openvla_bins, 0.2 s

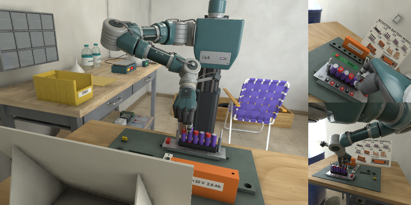R 127 90 739, 5 97 26, -30 26 -92, 4, tips 16 34 124, 16 61 125, 7 45 63, -10 43 56, -22 42 51. Base. Camera 1250, 4 -94 -35

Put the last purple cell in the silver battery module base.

128 134 130 128 128 128 0 128 128 128 128 128 128 128 128 128 128 128 128 128 128 128 128 128 128
